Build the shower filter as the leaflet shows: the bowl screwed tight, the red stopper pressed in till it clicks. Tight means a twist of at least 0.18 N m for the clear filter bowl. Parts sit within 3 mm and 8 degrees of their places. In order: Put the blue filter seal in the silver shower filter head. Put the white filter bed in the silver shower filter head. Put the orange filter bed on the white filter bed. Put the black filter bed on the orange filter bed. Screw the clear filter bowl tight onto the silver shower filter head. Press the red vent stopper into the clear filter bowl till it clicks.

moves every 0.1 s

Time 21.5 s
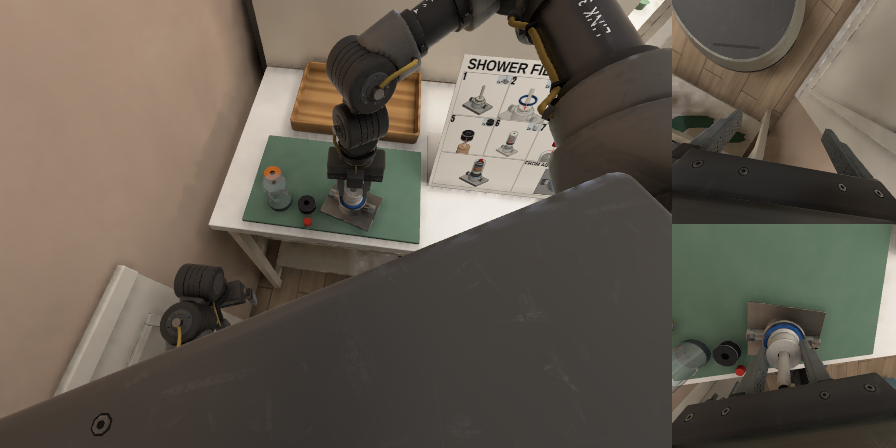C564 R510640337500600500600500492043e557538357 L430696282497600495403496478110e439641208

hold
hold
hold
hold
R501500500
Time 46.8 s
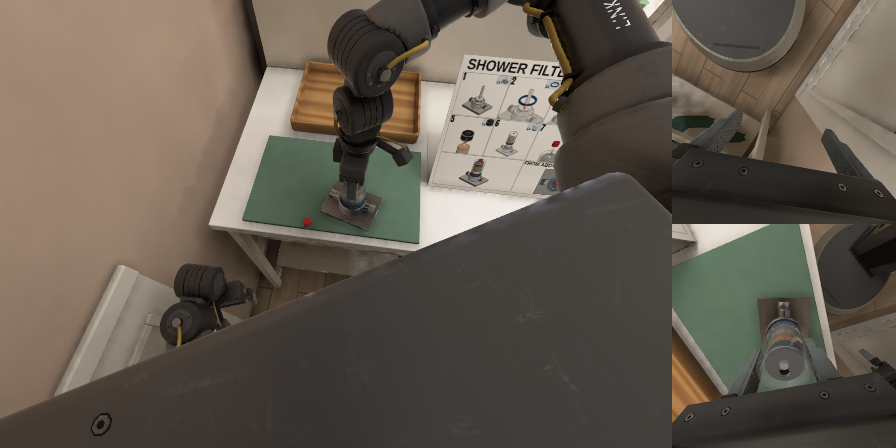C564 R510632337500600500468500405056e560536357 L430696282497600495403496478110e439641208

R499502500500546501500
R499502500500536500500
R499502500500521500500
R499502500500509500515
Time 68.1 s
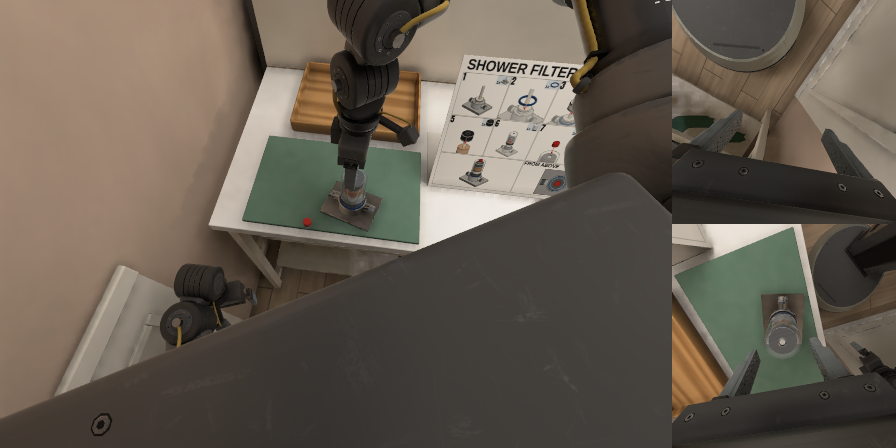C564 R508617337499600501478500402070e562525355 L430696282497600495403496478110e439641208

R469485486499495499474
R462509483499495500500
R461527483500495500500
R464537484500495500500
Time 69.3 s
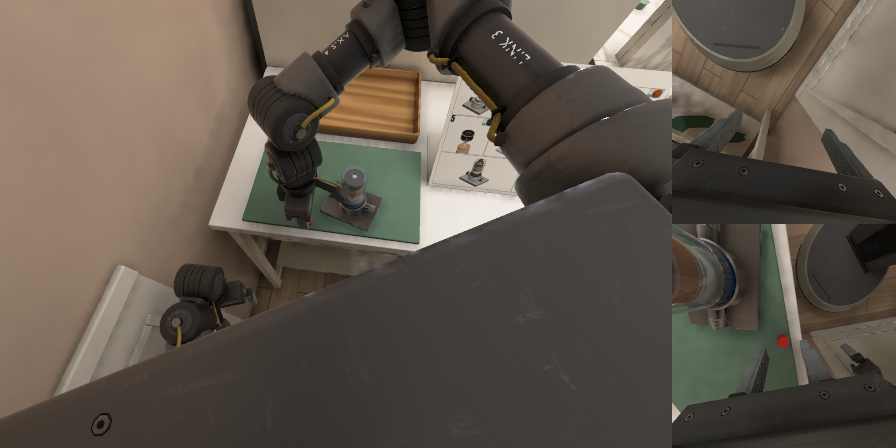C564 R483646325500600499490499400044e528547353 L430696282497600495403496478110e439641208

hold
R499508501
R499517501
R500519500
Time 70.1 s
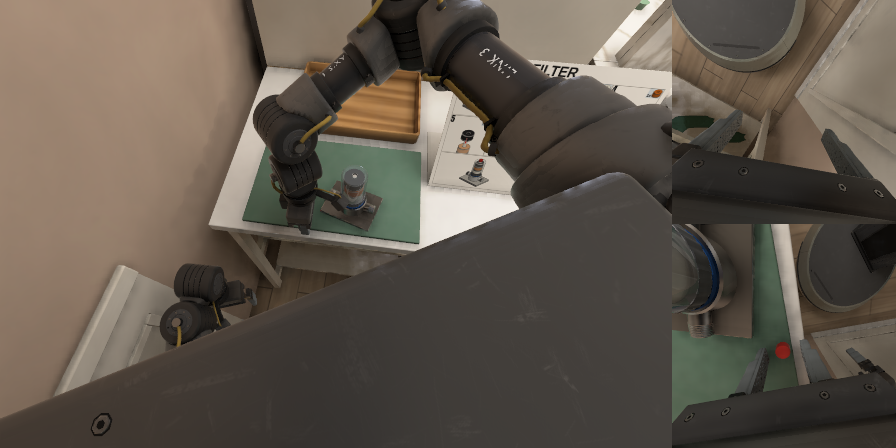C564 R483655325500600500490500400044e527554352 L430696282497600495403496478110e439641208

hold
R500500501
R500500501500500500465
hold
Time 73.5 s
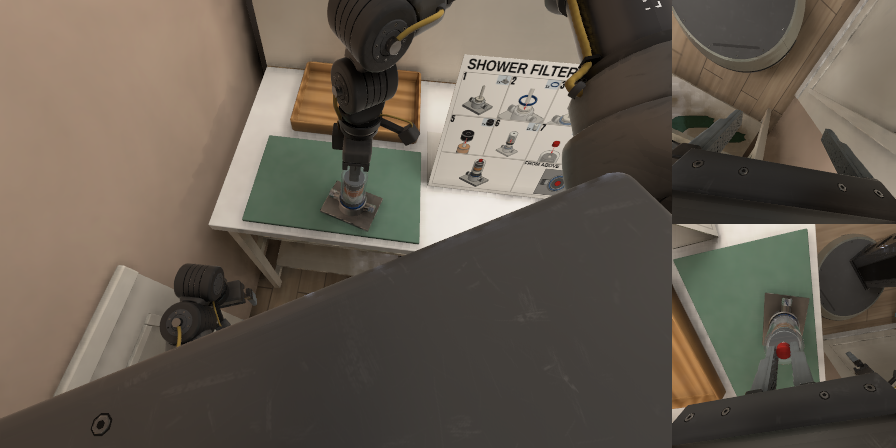C564 R510622338500600500490500400018e562528356 L430696282497600495403496478110e439641208

R500504500
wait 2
R500501500
R500499500
R500498500
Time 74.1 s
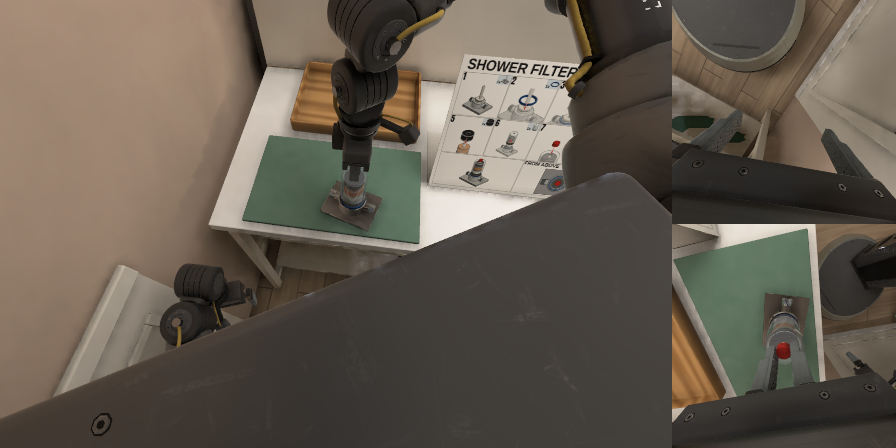C564 R510622337500600500490500400018e562528356 L430696282497600495403496478110e439641208

hold
hold
R499499500
R500500500500499500514
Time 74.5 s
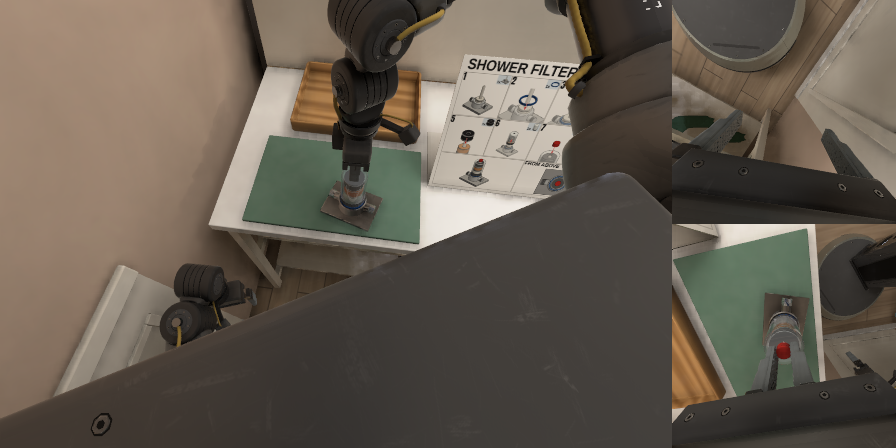C564 R510622337500600500490500400018e562528356 L430696282497600495403496478110e439641208

hold
hold
hold
R500497500500500500538
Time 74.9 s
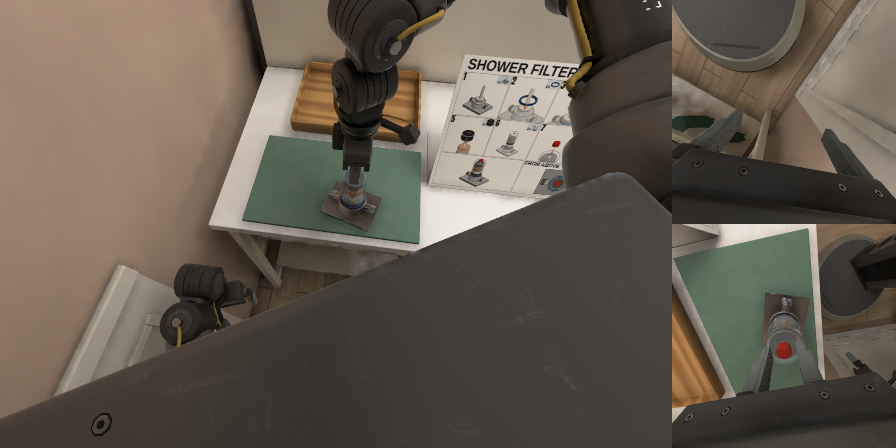C564 R510622337500600500491500400039e562528356 L430696282497600495403496478110e439641208

R500484499e502485497
R500469497e503473493
R499458487
R499456475
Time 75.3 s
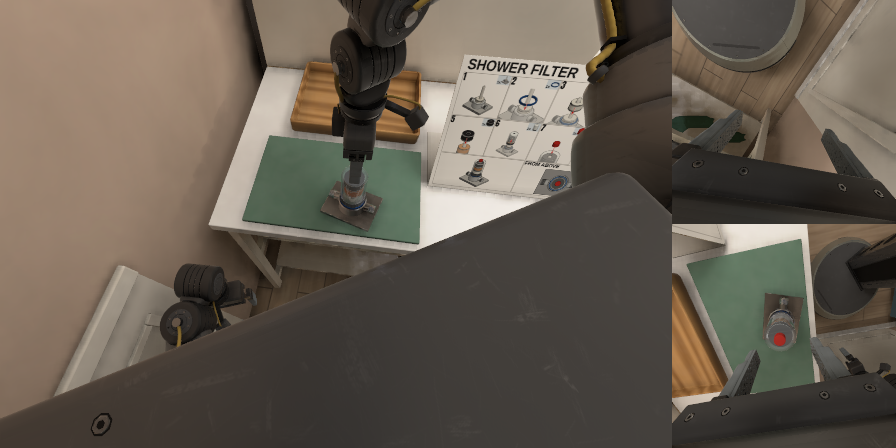C564 R510609334500600501491500400070e563519353 L430696282497600495403496478110e439641208

R498463470
R499475472
R500489482
hold
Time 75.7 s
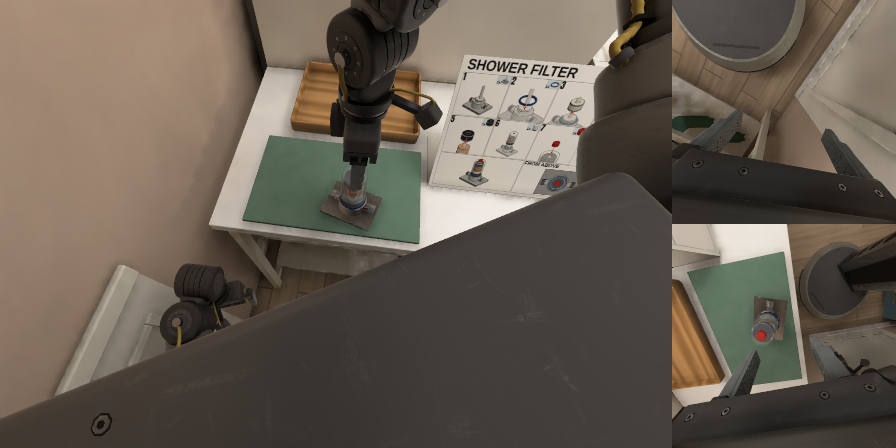C564 R510600325500600501491501400070e561509350 L430696282497600495403496478110e439641208

R500500500
hold
hold
hold
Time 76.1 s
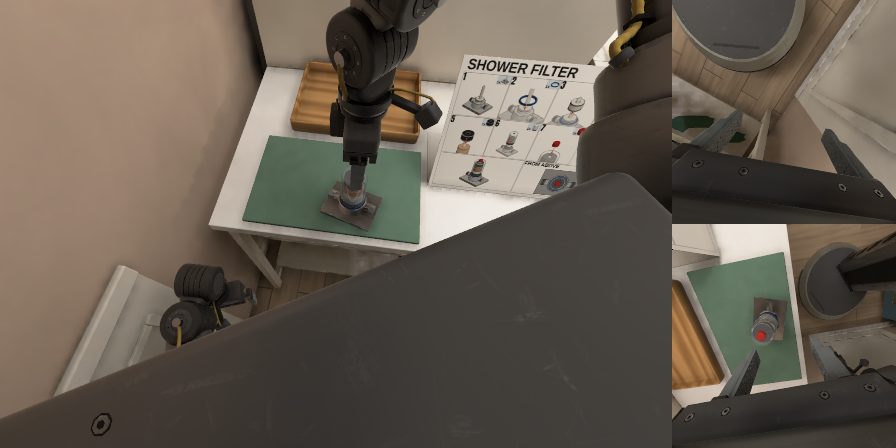C564 R509600325500600500491500400070e561509350 L430696282497600495403496478110e439641208

hold
hold
hold
hold
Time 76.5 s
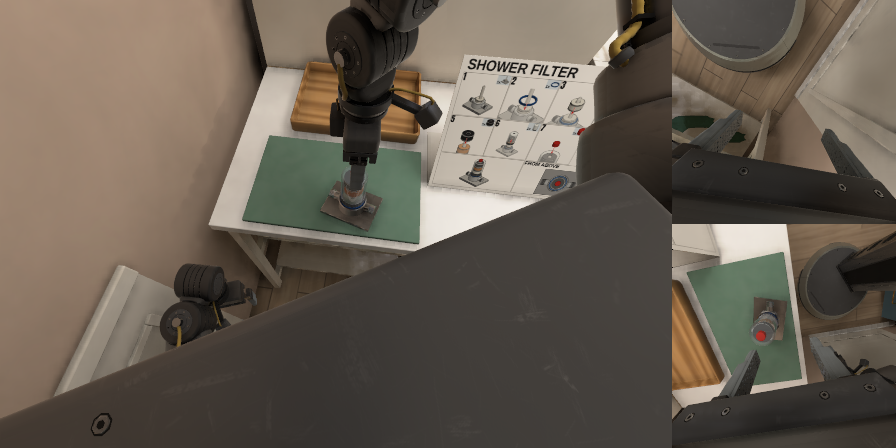C564 R509600325500600500491500400070e561509350 L430696282497600495403496478110e439641208

hold
hold
hold
hold
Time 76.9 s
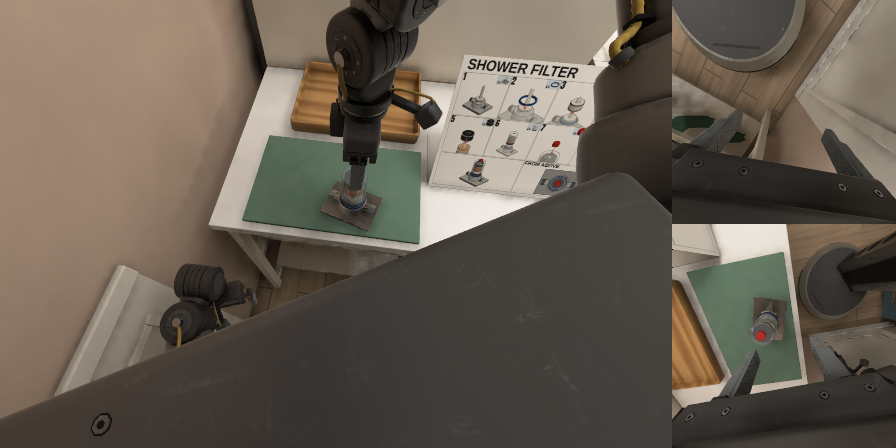C564 R509600325500600500491500400070e561509350 L430696282497600495403496478110e439641208

done
